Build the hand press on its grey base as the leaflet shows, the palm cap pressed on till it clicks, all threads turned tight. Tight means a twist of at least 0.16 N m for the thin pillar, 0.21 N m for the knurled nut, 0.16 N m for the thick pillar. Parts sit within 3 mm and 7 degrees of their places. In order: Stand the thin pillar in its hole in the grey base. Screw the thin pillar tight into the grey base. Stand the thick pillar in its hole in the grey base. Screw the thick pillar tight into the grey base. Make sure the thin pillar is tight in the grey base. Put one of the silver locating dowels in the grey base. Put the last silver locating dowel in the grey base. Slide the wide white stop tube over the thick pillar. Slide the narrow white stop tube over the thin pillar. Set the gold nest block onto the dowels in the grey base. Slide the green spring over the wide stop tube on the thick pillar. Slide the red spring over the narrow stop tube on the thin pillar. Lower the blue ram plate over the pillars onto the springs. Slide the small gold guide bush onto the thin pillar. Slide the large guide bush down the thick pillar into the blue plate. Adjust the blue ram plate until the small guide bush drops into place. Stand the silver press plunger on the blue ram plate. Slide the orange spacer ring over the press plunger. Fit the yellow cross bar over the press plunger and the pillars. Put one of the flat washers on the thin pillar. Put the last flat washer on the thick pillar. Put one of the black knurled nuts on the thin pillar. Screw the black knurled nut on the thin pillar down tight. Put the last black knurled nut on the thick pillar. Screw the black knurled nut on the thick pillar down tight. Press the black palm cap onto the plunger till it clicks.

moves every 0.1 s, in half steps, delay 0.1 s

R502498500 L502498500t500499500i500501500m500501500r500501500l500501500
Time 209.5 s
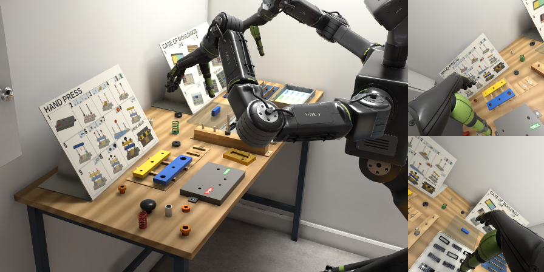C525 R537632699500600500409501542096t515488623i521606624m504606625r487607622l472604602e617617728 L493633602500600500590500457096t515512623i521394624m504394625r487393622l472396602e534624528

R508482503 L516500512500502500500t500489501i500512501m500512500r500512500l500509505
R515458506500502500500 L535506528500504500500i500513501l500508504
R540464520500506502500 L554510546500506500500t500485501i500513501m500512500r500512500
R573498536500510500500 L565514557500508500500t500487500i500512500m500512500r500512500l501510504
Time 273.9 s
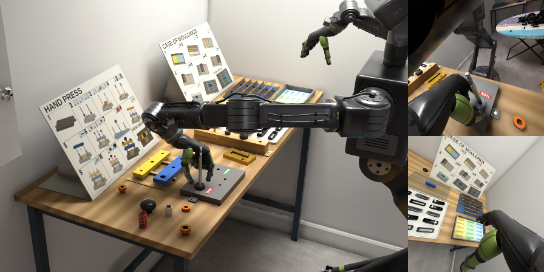C525 R606649736500600500430500572096t515488623i521606624m504606625r487607622l472604602e695630727 L500695584520592466415499448023t515480624i515427625m506456569r490459563l478460556e527632553

L495500489502394502500m500500502r500500502
L497500488502392500500m500500502r500500502l500500502
Re496500500 L499500488502392500500m500500502l500500502e548488370
L501498488502392502500r500500502e563484368
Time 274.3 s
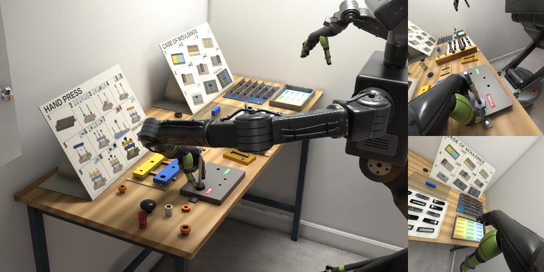C525 R606649736500600500430500572096t515488623i521606624m504606625r487607622l472604602e695630727 L499696583538592490478499402023t515480624i515426625m506456573r490459565l478460558e534632528

L503498488502392502500e576488375
L505498487502392502500l500500501e584488388
L507498491502402502500
L509498495500414502500l500501501
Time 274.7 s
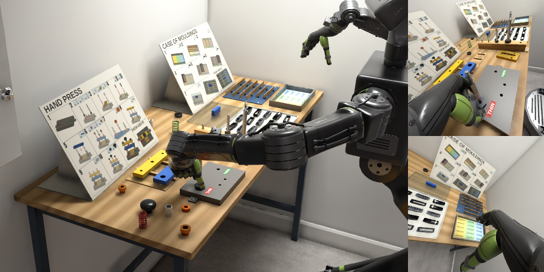C525 R606649736500600500430500572096t515488623i521606624m504606625r487607622l472604602e695630727 L499695581533592519552499415023t515480624i515426625m506456574r490459566l478460559e550629505

L508498497500428500500
L506498499502440500500
L506500499502446500500l501500500
L506498499502450500500
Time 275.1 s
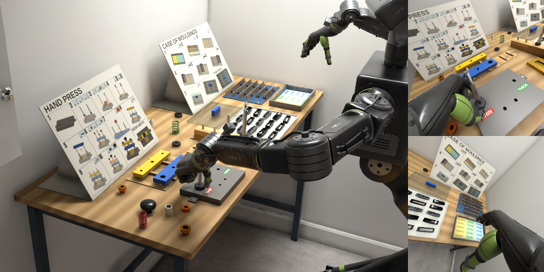C525 R607649736500600500430500572096t515488623i521606624m504606625r487607622l472604602e695630727 L500695582520592533585500448023t515480624i515426625m506456574r490459566l478461560e559630497

L506498499500450500500
L504500498500450500500
L504500498500446502500
L504502500500442500500
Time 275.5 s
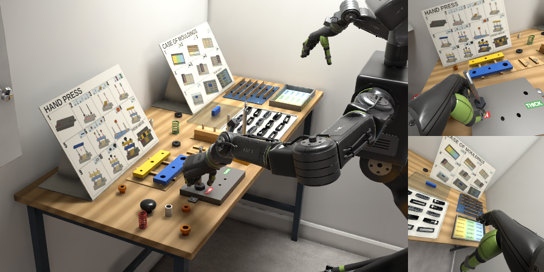C525 R607648736500600500430500572096t515488623i521606624m504606625r487607622l472604602e695630727 L501695582507592538598500482023t515480624i515426625m506456574r490459566l479461560e561631495

L504508500500432500500
L504516502500426502500
L502512502502446504500
hold
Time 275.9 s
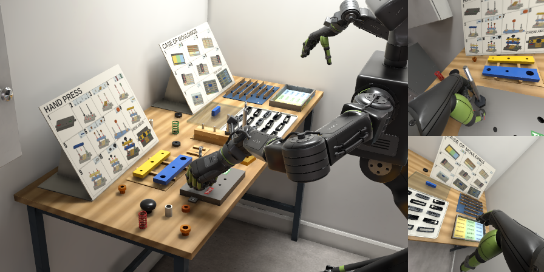C525 R607649736500600500430500572096t515488623i521606624m504606625r487607622l472604602e695630727 L502697582488592538596501527023t515480624i515426625m506456574r490459566l479461560e554631501

hold
hold
hold
hold
L498502502498500496500t500496500i500505500
